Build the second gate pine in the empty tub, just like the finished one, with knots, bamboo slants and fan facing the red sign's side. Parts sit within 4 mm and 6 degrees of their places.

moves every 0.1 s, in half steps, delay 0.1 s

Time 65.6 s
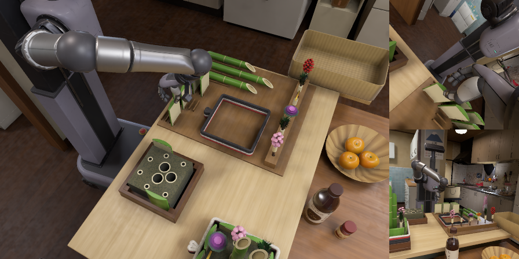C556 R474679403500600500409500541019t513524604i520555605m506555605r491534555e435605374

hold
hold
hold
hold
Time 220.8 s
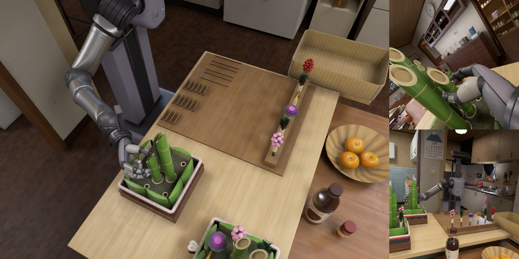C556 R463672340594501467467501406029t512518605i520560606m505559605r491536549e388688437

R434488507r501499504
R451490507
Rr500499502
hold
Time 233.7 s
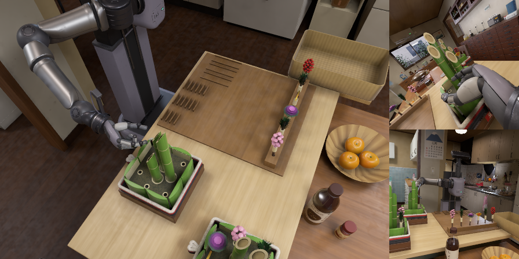C556 R458672367598516509509500400020t513518604i513563605m505537562r492534555e368646441

R642514570501520520500t500501500i499497500m500499500r500500501
R650512558501522520500t500503500i499496500m500499500
R651510552501522520500t500507499i500493499r499500500
R651508552501524520500t502524492i504477492m500500498r500500498
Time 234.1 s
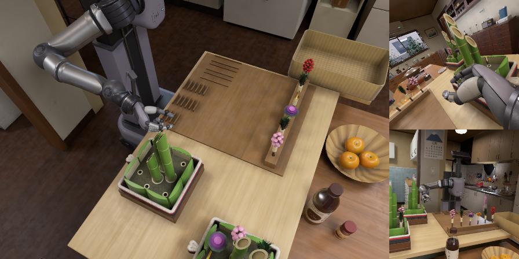C556 R478675379597525499499501400014t513521604i513558605m505536562r492534556e372668441

R644506552499522519500t500505499i501495499m500501500r500500499
R609504543498520513500t499493502i498508502
R570502529498514510500t499487504i497513504r500500501
R539502518
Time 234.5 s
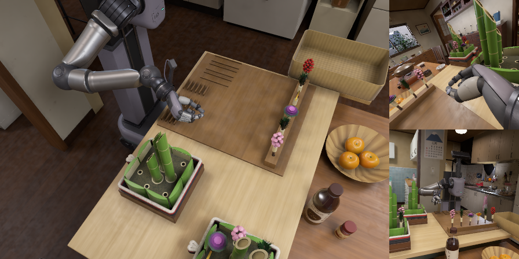C556 R500677386593535488487501401000t513530602i514549603m505537562r492534555e389672424

R527502514499506504500
R525502513500504503500
R524502512500504503500
R524504512502504504500e529474476
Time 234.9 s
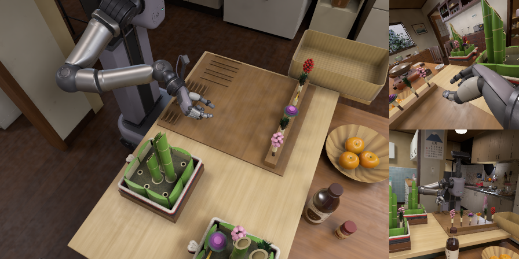C556 R506678389592537484483500401012t512522605i513557605m505537562r492534555e396666417

R522502511e529490483
R521502508500504503500e529490483
R506500492499510504500e528422473
R504496491498510506500e551334465
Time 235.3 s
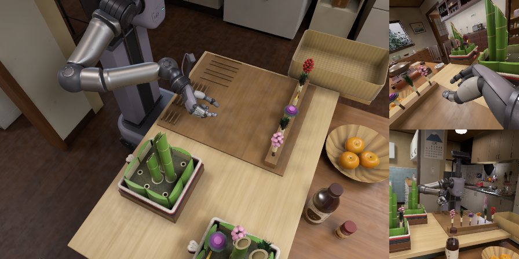C556 R509678390591538483481500402013t512522605i513557605m505537562r492534555e400662413

R525498510499506504500e599270467
R566504539501504506500e666276480
R606512565503508510500e720322500
R631518577505514513500e742378523
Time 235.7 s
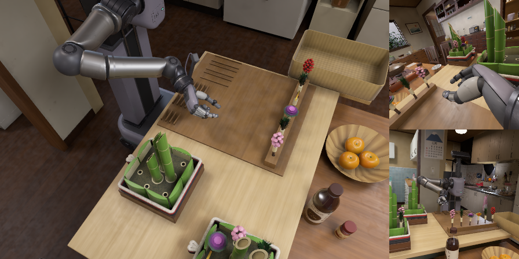C556 R511678389589541478476499403013t512522605i513557605m505537562r492534555e411635408

R643522585506518516500
R643522588507520517500
R641520589507520517500
R639520588507522517500
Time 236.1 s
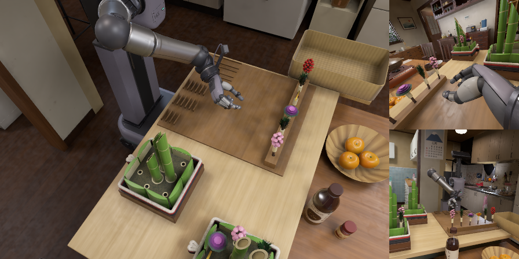C556 R531681399583548471468499405013t512522605i513557605m505537562r492534555e447619413

R637520586507522517500
R638520585509522516500
R637518584509522516500
R627516580510520514500
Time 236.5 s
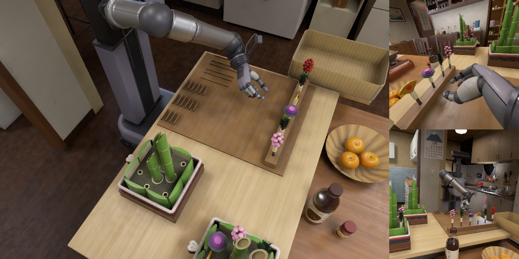C556 R552685411574556464457499410013t512522605i513557605m505537562r492534555e473621425

R615514573508518513500
R591512559508514510500
R568508543
R542502527
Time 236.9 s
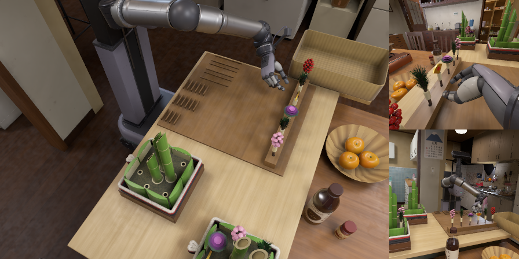C556 R571688422566563459448499415013t512522605i513557605m505537562r492534555e490631441

R522500513
hold
hold
hold
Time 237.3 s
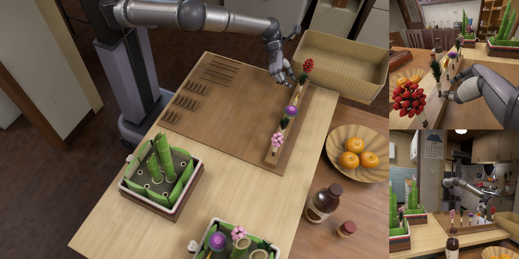C556 R576689425564564459446500416013t512522605i513557605m505537562r492534555e493635447

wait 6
R496496502
hold
hold
hold
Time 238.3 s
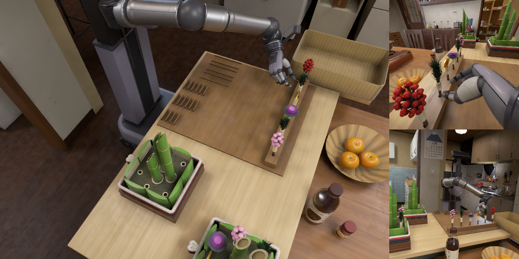C556 R576688425565564459446500416013t512522605i513557605m505537562r492534555e493635447

hold
R510504490500502497500
R522508479499502494500
R531510473500502493500
R533508474500500493500
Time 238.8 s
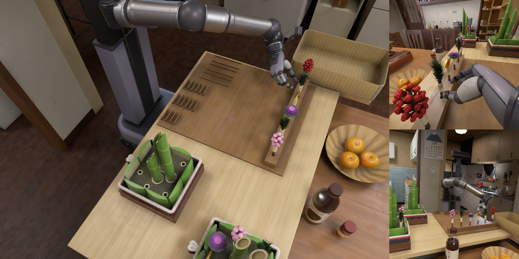C556 R578689423565563458446500416013t512522605i513557605m505537562r492534555e494636448

R524502483499500494500
hold
hold
hold
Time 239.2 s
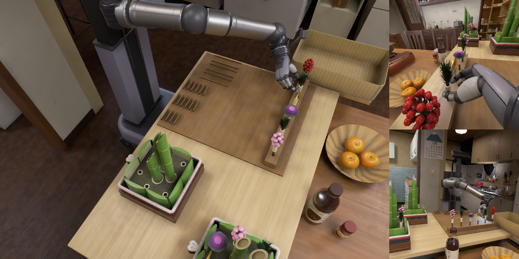C556 R582690420567562458446502416013t512522605i513557605m505537562r492534555e495640450

hold
Rt500506500i500496500
Rt500507500i500495500
R499498502i500495500
Rt500506500i500494500
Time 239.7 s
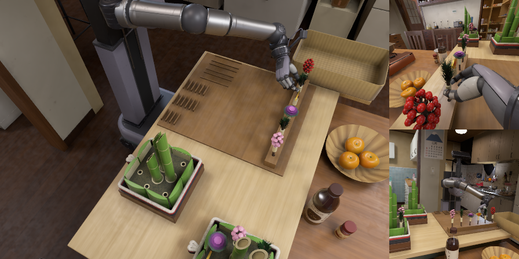C556 R582690420567561458446502416006t513526605i513553606m505537562r492534555e495640450

Rt500506500i501494500
Rt500500499i501494500
Rt501505498i501495498
Rt501510496i501492496m500500498r500500498
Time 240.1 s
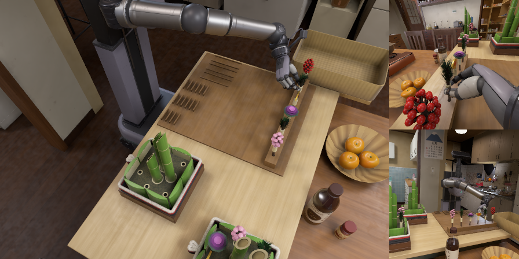C556 R582690420567561458446502416003t513528605i513550606m505537562r492534555e495640450

Rt501512497m500500497
Rt501511497i501492498r500500497
R499492502i501492498m500500497
R499470502t500509497r500500498
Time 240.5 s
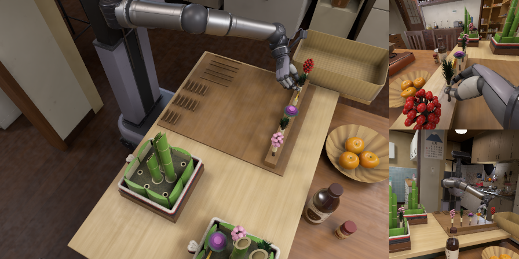C556 R582690420567561458446502416001t513530604i513550606m505537559r492534553e495640450

R497440500m500500497r500500498
R480418491500506500500
R457410477500512500500i502491497m500500497r500500498
R424424459500518500500
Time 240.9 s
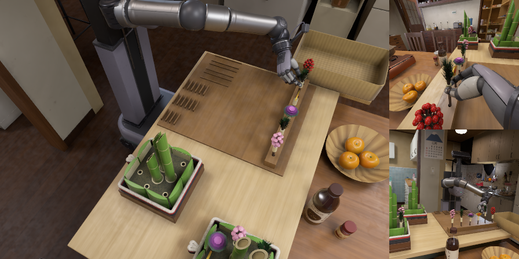C556 R581682420566561457445501417000t512530604i513550606m505537556r492534551e494636449

R397444442502522501500m500500498r500501498
R377460431502524501500
R368470427500526503500m500501498r500501498
R364474426500528503500
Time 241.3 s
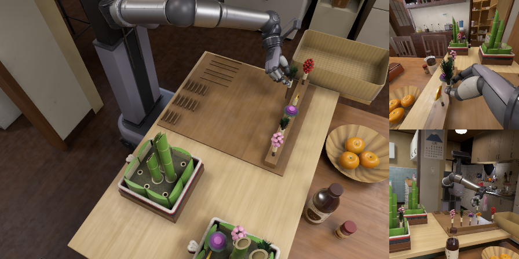C556 R566673411561562450436502423000t512530604i514549606m505537554r492535549e486625439

R364474426500528503500
R364474426500528503500e408470428
R365474425500528503500t502508498r500501499
R365476425500528503500
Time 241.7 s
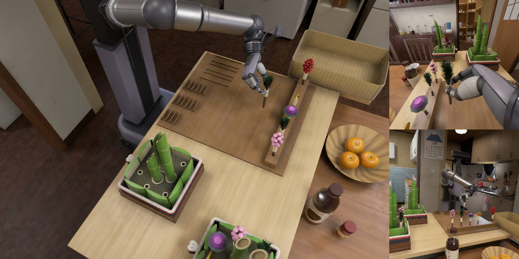C556 R545669399553563443426501433001t512530604i514549606m505538553r492535547e473618428

R366474426500528503500
R366474426500528500500
R366474426500528500500
R366476426502528501500
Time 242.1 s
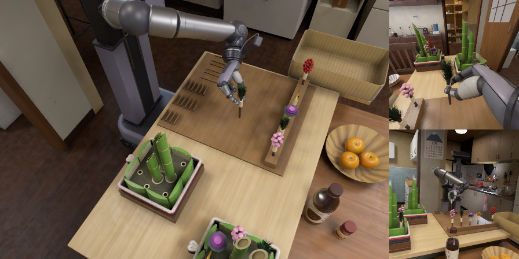C556 R524666387544563436417501444001t513530605i514549606m505538553r492536547e458615419

R368476427500526503500e396490474
R368474427500526503500e396492481
R368474427500528503500
R372476425502528501500
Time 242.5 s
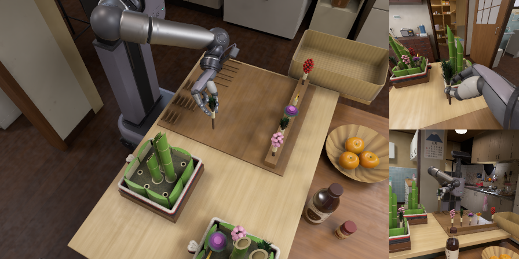C556 R503662375534564431410500456001t513530605i514549606m505538553r492536547e442614414

R380480421502526501500
R409486414500520503500
R440498411499514502500
R474522418
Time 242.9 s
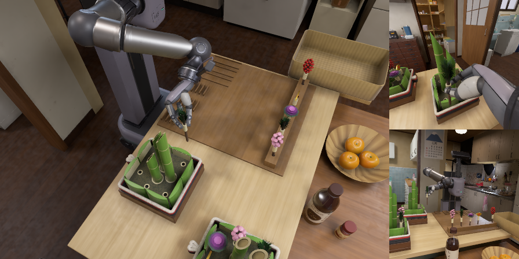C556 R485659362524564428405500468001t513530605i514549606m505538553r492536547e427616411

R495546433
R504564456
R505566479500500500500
R502548494
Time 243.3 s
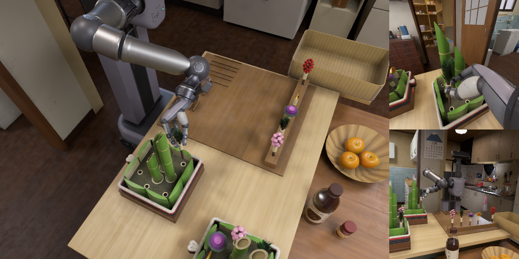C556 R484666352522564427404500471001t513530605i514549606m505538553r492536547e427619410

hold
R500510503
hold
Rt502509497
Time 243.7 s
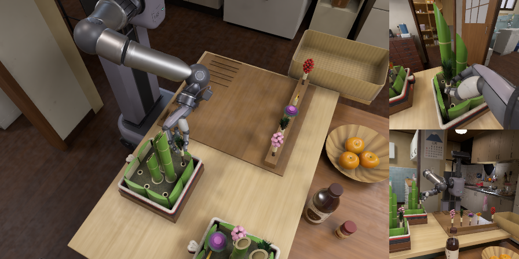C556 R484671351522564427404500471001t513530605i514549606m505538553r492536547e429621409

hold
hold
hold
hold
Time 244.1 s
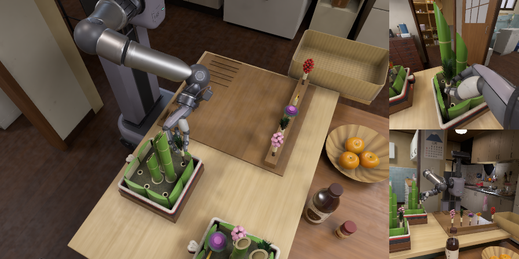C556 R484671351522565427404500471001t514530605i514549606m505538553r492536547e429621409

hold
hold
hold
R500498503
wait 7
R500498503499500502500
R500496507499500504500
R499496509497500508500
R499498512499500509500
R498498510499500509500
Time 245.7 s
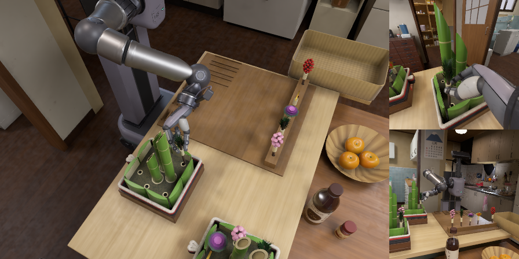C556 R484671352521565427404498470001t514530605i514549606m505538553r492536547e430621409

R500500507
R499502504
R500506503499500502500
R500510503
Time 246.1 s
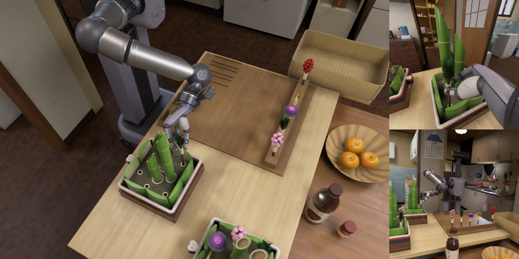C556 R484671353519565426405494471001t514530605i514549606m505538553r492536547e431620410

R500512503
R500514503
R500514503
R500514503
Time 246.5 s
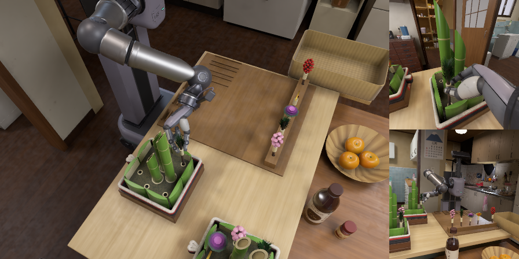C556 R484673353519565426405494471001t514530605i514549606m505538553r492536547e431621409

R500514503
R500514503
R499514502501500498500
R499512502
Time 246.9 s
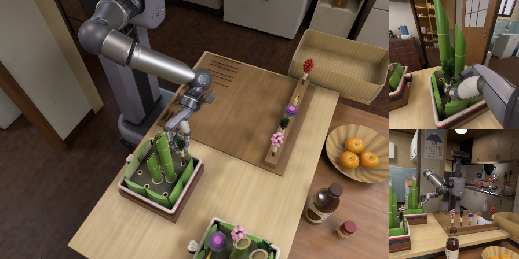C556 R484675353519565426405494471001t514530605i514549606m505538553r492536547e432621409

R499512502
R500512503501500498500
R500514503500500497500
R500514503
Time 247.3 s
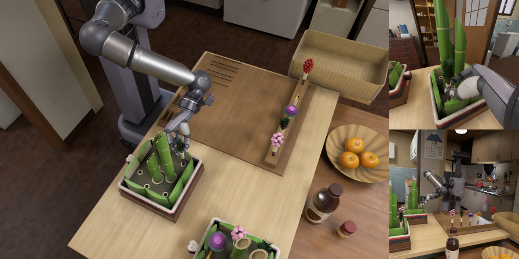C556 R484678353519565427405495471001t514530605i514549606m505538553r492536547e432622409

R500514503500500497500
R500514503
R500514503
R500510503
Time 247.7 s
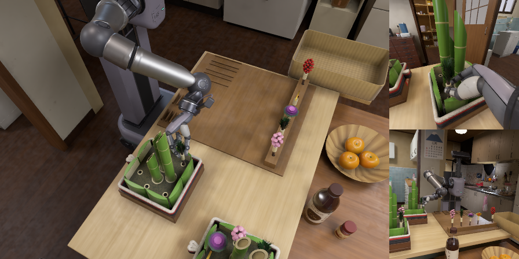C556 R484680353520565426405496471001t514530605i514549606m505538553r492536547e433623409

R500506503
hold
hold
hold
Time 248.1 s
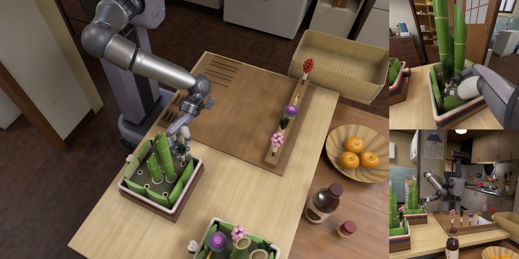C556 R484682353520565426405496471001t514530605i514549606m505538553r492536547e433623408

Rt501506498i500493497
Rt501502499i500497499
Rt500499500i500501500
Rt500499500i500503501
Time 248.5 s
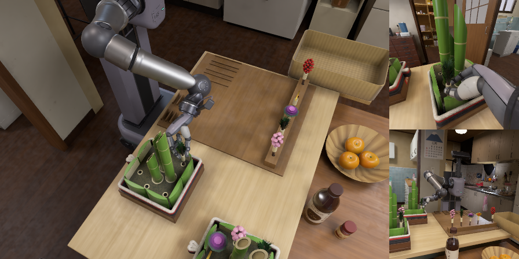C556 R484682353520565426405496471002t514529605i513549605m505538553r492536547e433623409

Rt500498500i500504500
Rt500496500i500504500
Rt500495500i500505500m500500503r500499503
Ri499503500m500499506r500499504
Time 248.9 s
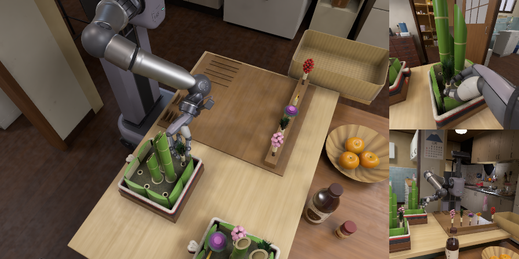C556 R484682353520565426405496471007t513526605i514554606m505538553r492536547e433623409

Rt499498500m500500505r500500505
Rm500499506r500499505
Rm500499503r500499504
R497498515m500499503r500499503
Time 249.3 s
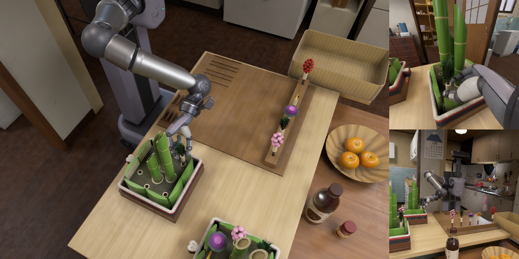C556 R484682353520565426405496471011t513523605i513556606m505537560r492535553e433623408

R493498527
R489494544m500500502r500500501
R486490551
R487490542r500500501
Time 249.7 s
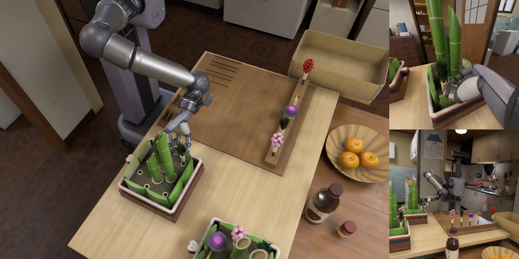C556 R483682357520565427405496470011t513523605i513556606m505536562r492534555e432623409

R492494529
hold
hold
hold
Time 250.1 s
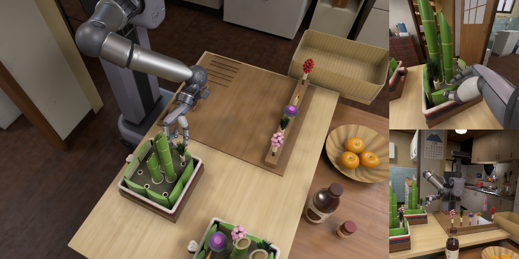C556 R482681361520565426405496470011t513523605i513556606m505536562r492534556e430623409

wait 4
R501468516500492500500t500498500i500501500
R508444530500484500500
R536440540501470498500
R569458541501460498500e498484506
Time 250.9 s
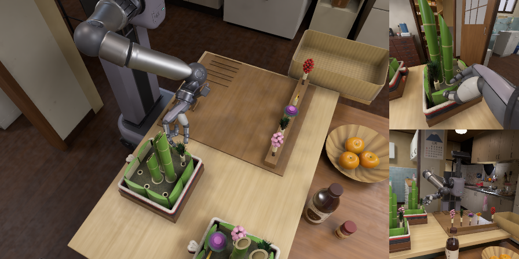C556 R482678363522565427405496468012t512522605i513557606m505536563r492534556e428622409

R600488536501452498500
R616508530501448498500
R624522526501446498500
R625528524501444498500
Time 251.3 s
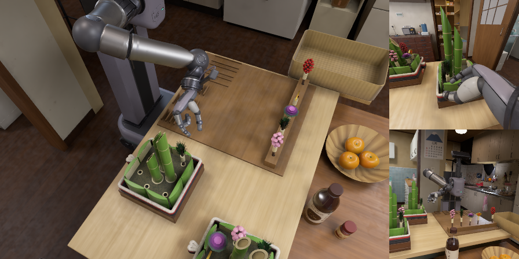C556 R495674368539565434415497448013t512521605i513557606m505536563r492534556e430619410

R625530524500444497500
R626532522501444498500
R626532522501446498500
R627532521501446498500
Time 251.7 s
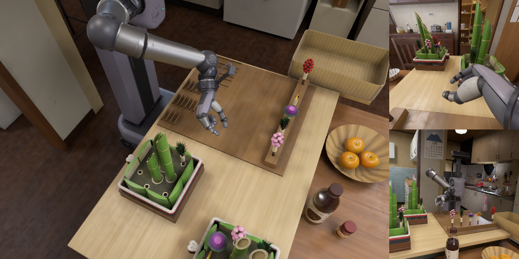C556 R514678372556565448433498425013t512521605i513557606m505536563r492534556e439619411

R626532522501446498500
R624532521501444498500
R618530519501448498500
R608526517501454498500
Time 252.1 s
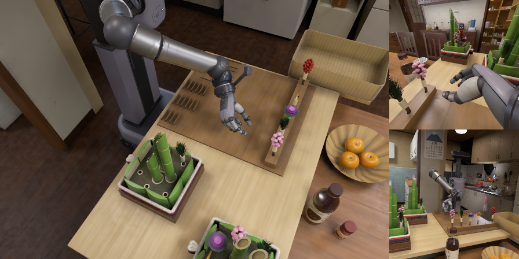C556 R534684375568565467457499410013t512521605i513557606m505536563r492534556e449621412

R587520515501466498500
R564514513
R538508509501490498500
hold
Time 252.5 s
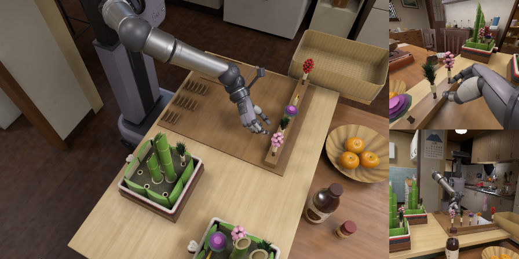C556 R549687378574565482476500403013t512521605i513557606m505536563r492534556e457624414

hold
hold
hold
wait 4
R514504498498500496500
